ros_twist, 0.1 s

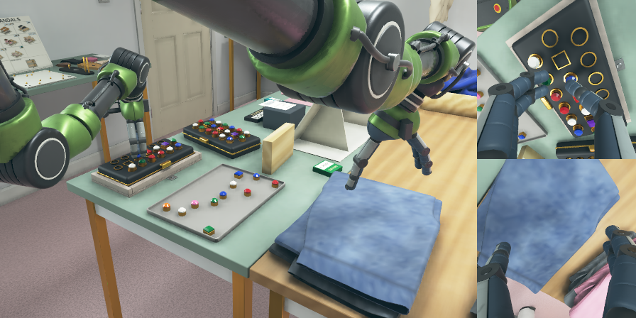R 722 -22 160, 19 6 -98, 91 -39 15, 126, tips 0 -75 146, 12 74 147, -12 74 147. L 439 536 82, -3 -9 -100, 25 96 -10, 22, tips 0 21 147, 12 -19 146, -12 -18 147. Camera 108 -409 503, 52 74 -42, 82 -57 -1

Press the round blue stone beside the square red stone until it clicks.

right_twist: {linear: {x: 0.002, y: 0.007, z: 0.000}, angular: {x: 0.00, y: 0.00, z: 0.00}}
right_gripper: {position: 0.126}
right_thumb: {thumb_x: 0.000, thumb_y: 0.000, thumb_z: 0.000}
right_index: {index_x: 0.000, index_y: 0.000, index_z: 0.000}
right_middle: {middle_x: 0.000, middle_y: 0.000, middle_z: 0.000}
left_twist: {linear: {x: 0.001, y: -0.129, z: -0.001}, angular: {x: 0.20, y: -0.15, z: 1.13}}
left_gripper: {position: 0.008}
left_thumb: {thumb_x: 0.000, thumb_y: -0.061, thumb_z: -0.016}
left_index: {index_x: 0.000, index_y: 0.040, index_z: -0.010}
left_middle: {middle_x: 0.000, middle_y: 0.040, middle_z: -0.010}
